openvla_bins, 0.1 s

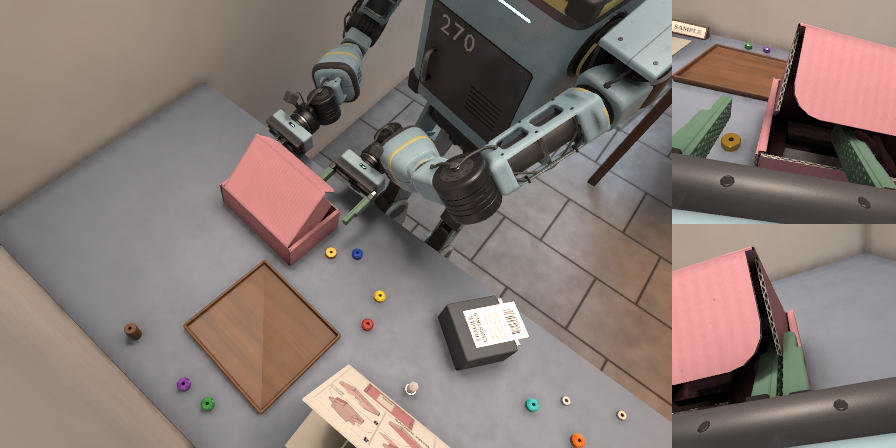R -177 -150 1106, -72 65 -26, -69 -63 35, 2. L -13 -44 1050, -69 68 -24, -72 -62 31, 96. Base. Camera 976, 8 -51 -86

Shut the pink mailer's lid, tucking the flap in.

128 128 128 128 128 128 0 131 117 128 125 152 126 222 128 128 128
